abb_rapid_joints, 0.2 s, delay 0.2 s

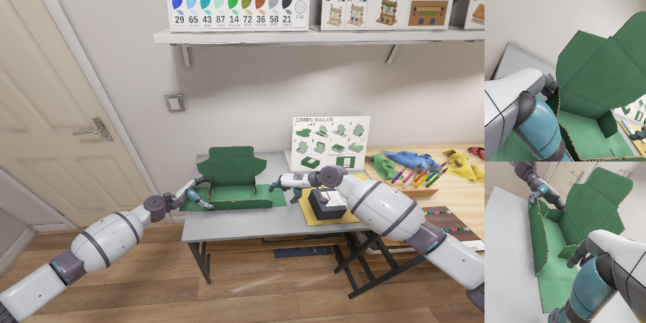R joints 35 52 -35 101 82 -47 -40, 634 -231 854, 13 17 -98, 51 83 21, 59, tips 21 4 153, 22 112 155, 9 54 93. L joints 40 45 -53 89 130 -18 -7, 680 95 846, -3 -94 -34, -100 2 2, 119, tips 21 20 147, 31 -139 146, 7 -140 149. Torso joints 539. Base. Camera 149 -7 1523, 74 -6 -67, -8 -100 0
T_ROB_R: MoveAbsJ [34.9,51.8,-35.4,101.4,81.9,-47.0,-39.9], vmax, fine, tool0;
T_ROB_R: g_MoveTo 59.1;
T_ROB_R: Set_thumb [21.4,3.9,153.0];
T_ROB_R: Set_index [21.7,112.4,154.7];
T_ROB_R: Set_middle [8.5,54.3,92.9];
T_ROB_L: MoveAbsJ [39.6,44.8,-52.6,88.6,129.8,-17.9,-6.9], vmax, fine, tool0;
T_ROB_L: g_MoveTo 119.0;
T_ROB_L: Set_thumb [21.4,19.8,147.0];
T_ROB_L: Set_index [31.0,-139.0,145.7];
T_ROB_L: Set_middle [6.9,-139.9,148.7];
Set_torso [539.0];
Set_base [0.0,0.0,0.0];

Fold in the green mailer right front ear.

T_ROB_R: MoveAbsJ [25.5,59.4,-32.5,110.7,82.5,-41.7,-37.9], vmax, fine, tool0;
T_ROB_R: g_MoveTo 59.2;
T_ROB_R: Set_thumb [21.4,3.9,152.5];
T_ROB_R: Set_index [21.6,112.3,154.7];
T_ROB_R: Set_middle [8.5,54.3,93.0];
T_ROB_L: MoveAbsJ [39.8,44.7,-52.9,88.4,129.8,-17.9,-6.6], vmax, fine, tool0;
T_ROB_L: Set_thumb [20.0,12.7,148.7];
T_ROB_L: Set_index [29.8,-133.7,147.6];
T_ROB_L: Set_middle [5.2,-134.0,149.8];
